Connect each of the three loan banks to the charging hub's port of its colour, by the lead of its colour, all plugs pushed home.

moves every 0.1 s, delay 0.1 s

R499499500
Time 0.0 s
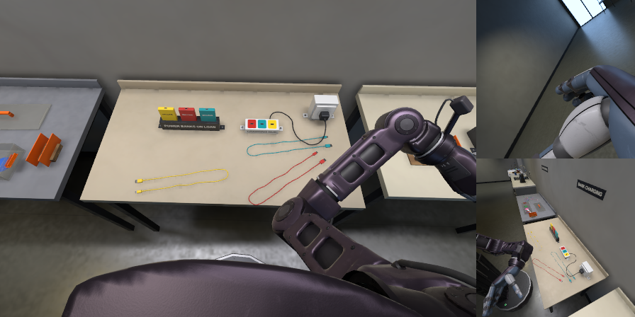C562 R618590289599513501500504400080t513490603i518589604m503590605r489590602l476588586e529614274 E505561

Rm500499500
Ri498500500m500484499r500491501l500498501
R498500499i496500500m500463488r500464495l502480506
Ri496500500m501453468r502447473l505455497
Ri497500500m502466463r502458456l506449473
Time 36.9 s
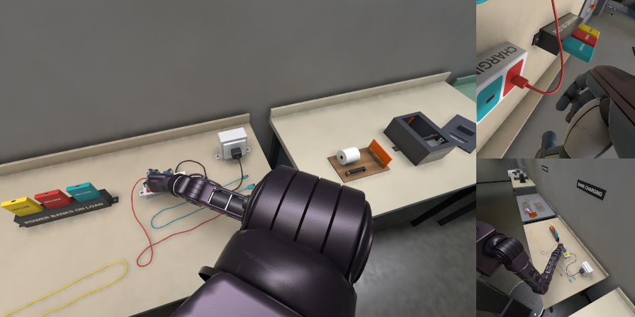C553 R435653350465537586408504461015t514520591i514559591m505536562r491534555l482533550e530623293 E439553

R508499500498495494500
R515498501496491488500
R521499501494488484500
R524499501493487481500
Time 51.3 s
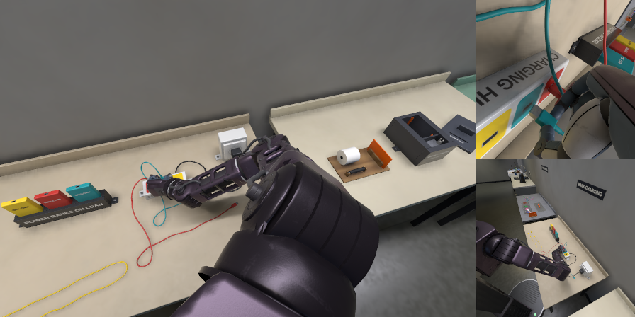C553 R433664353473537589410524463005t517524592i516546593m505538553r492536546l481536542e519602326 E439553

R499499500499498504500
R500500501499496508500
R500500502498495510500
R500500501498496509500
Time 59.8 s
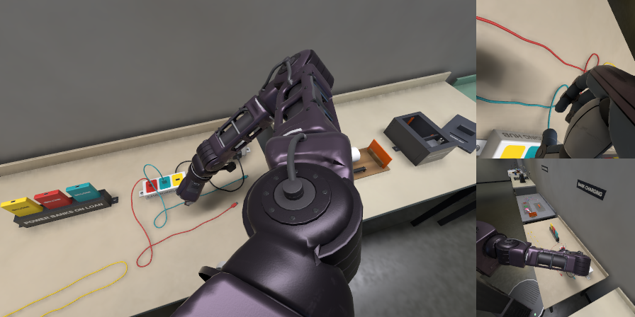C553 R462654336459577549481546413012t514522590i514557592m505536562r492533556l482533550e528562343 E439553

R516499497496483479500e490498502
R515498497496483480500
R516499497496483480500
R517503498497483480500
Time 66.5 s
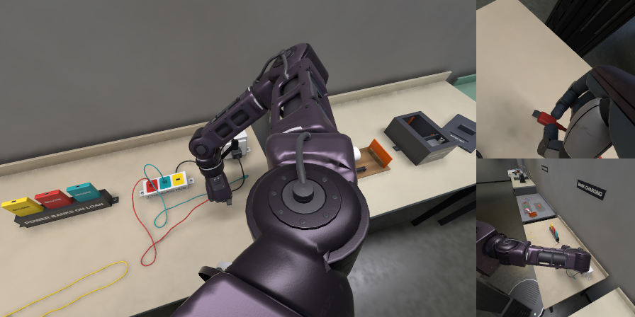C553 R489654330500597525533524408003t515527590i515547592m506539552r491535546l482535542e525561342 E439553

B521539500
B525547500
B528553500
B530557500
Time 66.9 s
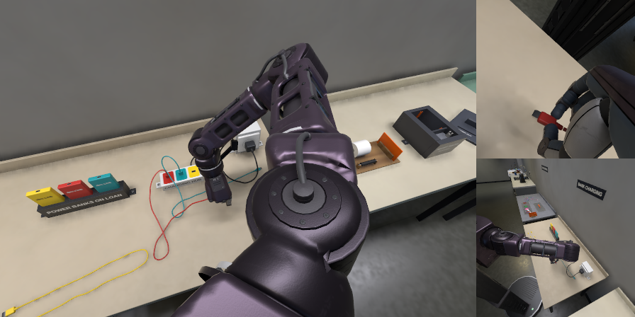C553 R489653330500597525533524409003t515527590i515547592m506539552r491535546l482535542e526561343 E439553

B531559500
B531559500
B531558500
B529554500
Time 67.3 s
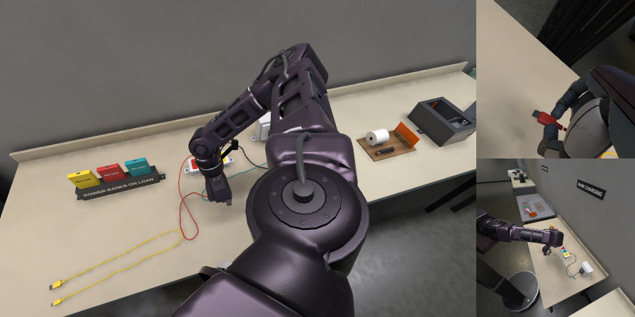C553 R489653330500597525533524409003t515527590i515547592m506539552r491535546l482535542e526561343 E439553

B526549500
B522543500
B517533499
B513524500
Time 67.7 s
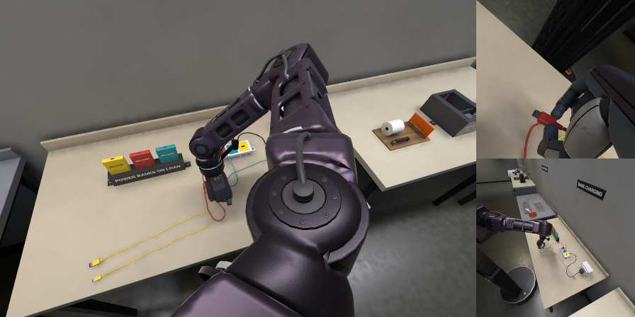C553 R490653331501597525533524409003t515527590i515547592m506539552r491535546l482535542e527561344 E439553

B508514500
hold
hold
hold
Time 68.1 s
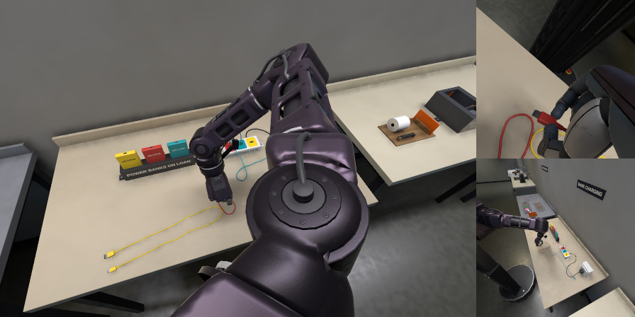C553 R490653331501597525533524409003t515527590i515547592m506539552r491535546l482535542e527561344 E439553

hold
hold
hold
hold
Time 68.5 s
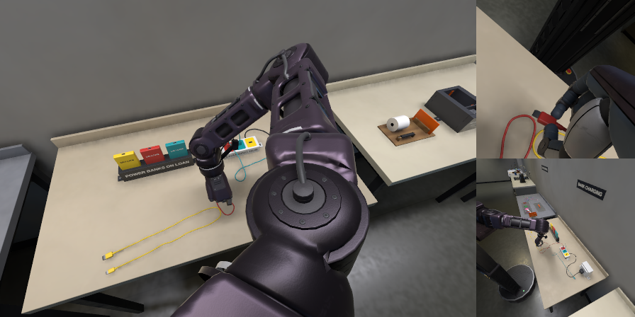C553 R489653330500597525533524409003t515527590i515547592m506539552r491535546l482535542e526561343 E439553

hold
R498498501501501502500
R494497502501503504500
R489494505502506508500
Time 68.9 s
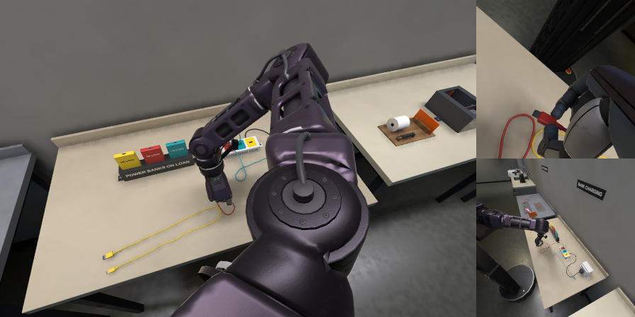C553 R488653331499597526532525408003t515527590i515547592m506539552r491535546l482535542e527561343 E439553

R484492509503509511500
R479490512504511515500
R477490513505512517500
R476489514505513518500
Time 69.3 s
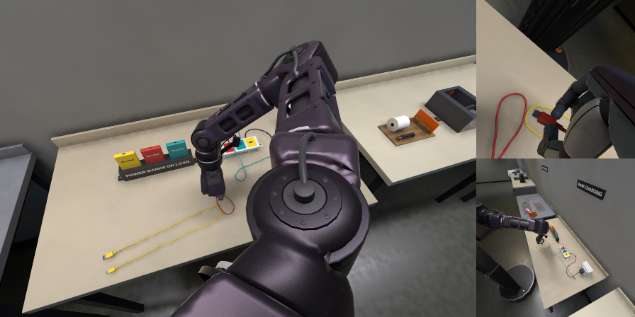C553 R482650334489595530517532407003t515527590i515547592m506539552r491535546l482535542e531560342 E439553

R475488514505513518500t501514493i503486490m500499501r500501500l500500501
R475488514505513518500t501512494i503487491
R475489513505513518500
R475489514505513518500
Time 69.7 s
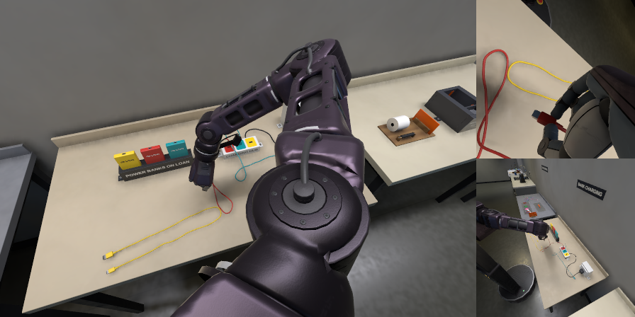C553 R472646341472587540491539408003t515527590i516547592m506538553r491536547l481536543e536558341 E439553

R474489514505513518500t501514493i503486490
R474490514505513518500t502516491i504484488
R475490514505513518500t502519489i504482486
R476490513505512517500t503521487i505480483
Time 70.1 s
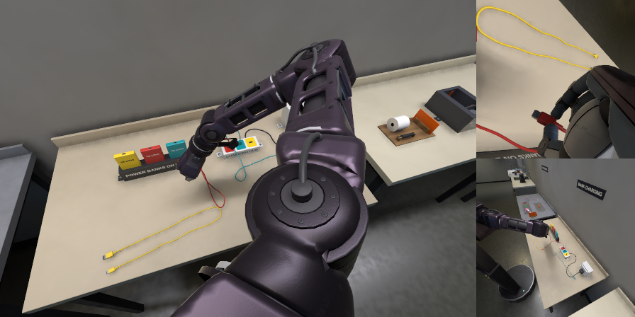C553 R461641348460575552464540416003t515527590i516546592m506538553r491536547l481536543e537558341 E439553

R477490511505511516500t503524484i506478480
R476492510504511516500t503525482i506477478
R476494511504511516500t503524483i506478480
R474495513504512516500t502522485i505479482
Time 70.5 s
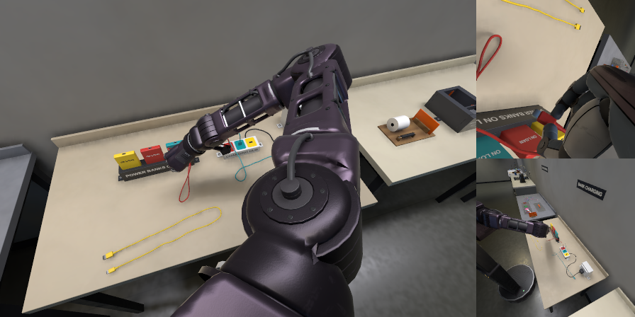C553 R451637353454562564442534426002t516527591i516546592m506538553r491536547l481536543e536561341 E439553

R471497515505513517500t502524483i506477479
R469499517505513518500t502525481i506477478
R468501518505513518500e491551485
R470501518505513518500e488553481
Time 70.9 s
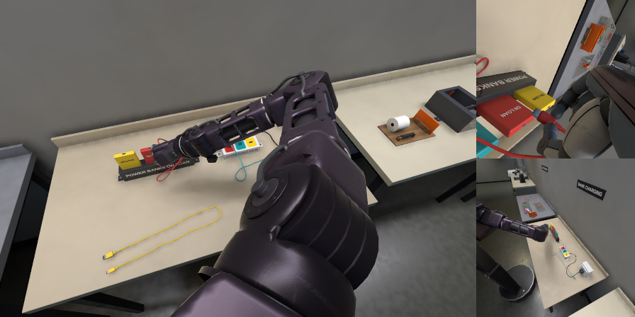C553 R440636360453547575424522439002t516527591i516547592m506538553r491536547l481536543e533574339 E439553

R474502516505513516500e486549479
R478502512504510513500e485541480
R485501507503507508500e488530484
R491500504502504504500t502524483i506477479e493517490
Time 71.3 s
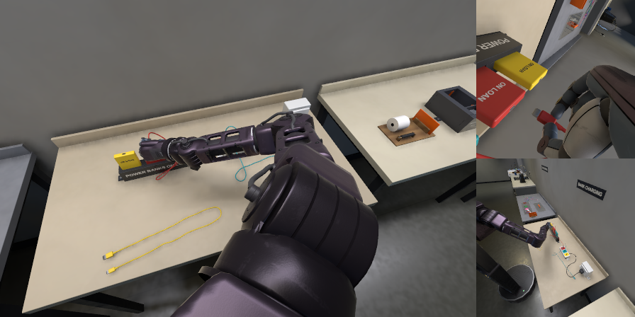C553 R428636367458532585412505454002t516527591i516547592m506538553r491536547l481536543e527595330 E439553

R496500502502502502500t501520487i505480484m500501499l500500499e496508495
R499499500501501501500t500516491i504484488m500501498r500501499
Rt500512493i503487490
Rm500499500
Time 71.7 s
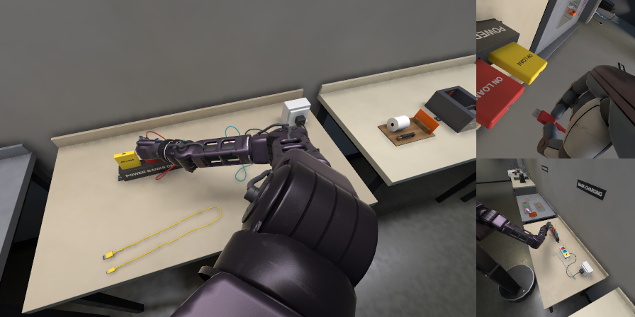C553 R427636368459529587410504456003t516527591i515547592m506538551r491537546l481536542e526597329 E439553

R499499499t500512493m500500501
R497500501
R495502503500501499500
R492505506501501498500
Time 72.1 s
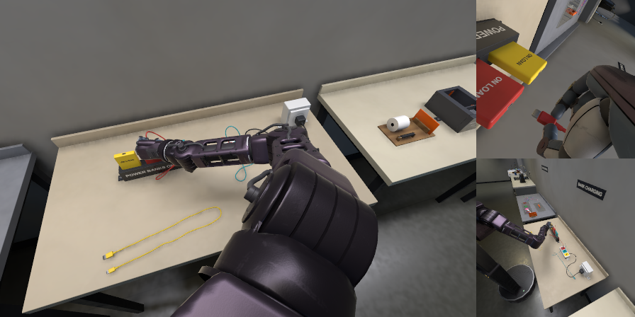C553 R426636369459529587410504456003t515526590i516546592m506538552r491537546l481536542e525597329 E439553

R490508509501501497500i503487492r500499501l501500501
R491509509501501497500
R494509506500501497500
R497507502
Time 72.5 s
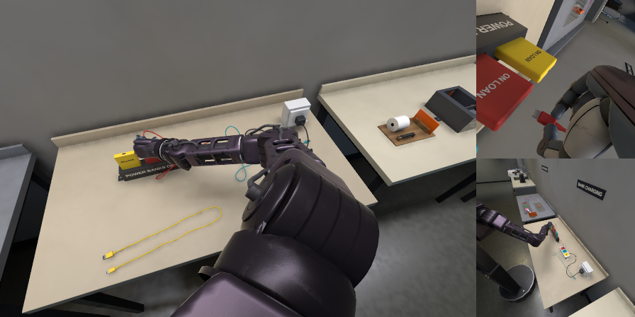C553 R423639372462529588410507458003t515527590i515546592m506538552r492536547l482535543e521598329 E439553

R499504500
hold
hold
hold
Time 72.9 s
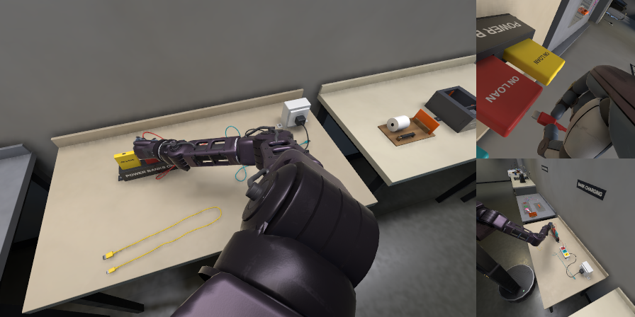C553 R422642373462530588410509458003t515527590i515546592m506538552r492536547l482536543e519599328 E439553

hold
hold
hold
R501499499
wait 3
R499500499499500502500
R499501499498500504500
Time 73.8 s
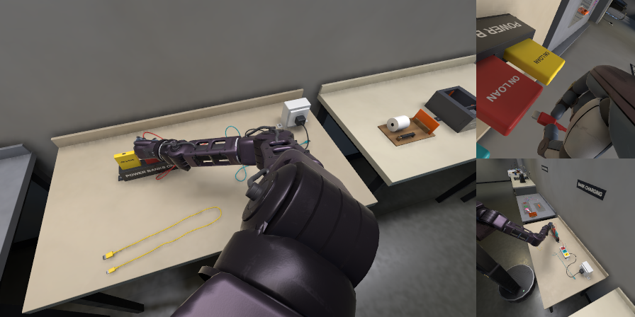C553 R423641373462530588410508458003t515527590i515546592m506538552r492536547l482536543e519599328 E439553

R500502499497500505500
R501502499497500505500
R501503500498500504500
R501504499
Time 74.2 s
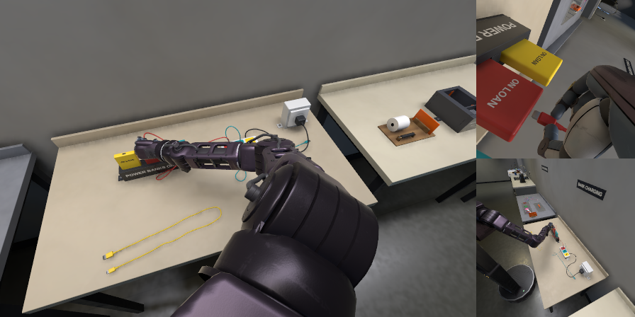C553 R423643373460531586409500458003t515527590i515546592m506538552r492536547l482536543e519604324 E439553

R500503499
R499503499t501514493i503486489
Rt502516492i504483487m500499501
Rt503519489i505481484
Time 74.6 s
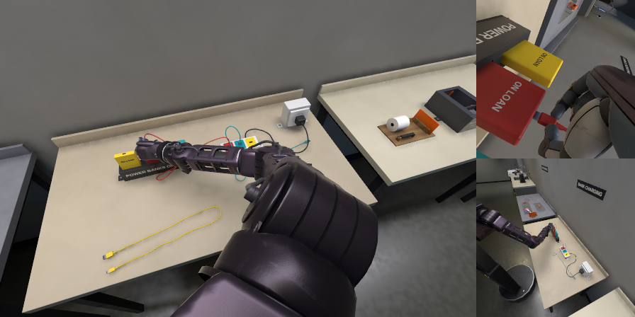C553 R422644373460531586409499458003t514527590i516547592m506538552r492536547l482536543e519606323 E439553

Rt504521487i505480482
Rt505523485i506478479
Rt505525483i506477477
R501501500
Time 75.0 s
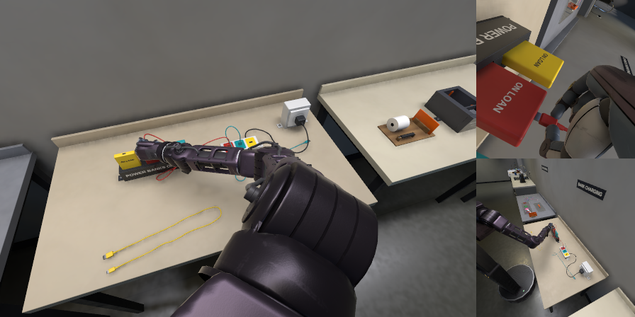C553 R422644373460531586409499458002t513527590i516547592m506537553r492536547l482536543e519606323 E439553

R501502500
R502503501i506476477
R502505501
R502506501
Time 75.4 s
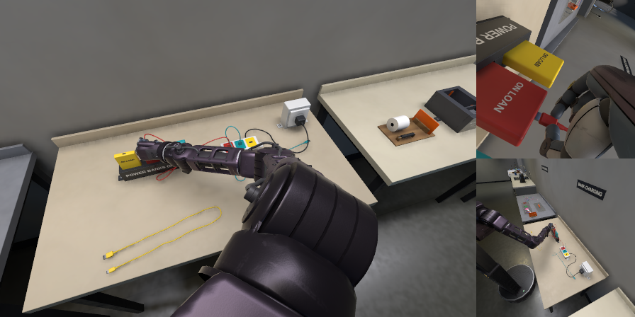C553 R423644374460531586409499458002t513528590i516547592m506537553r492536547l482536543e519606323 E439553

R503507502
R504507502
R505509502
R504508502
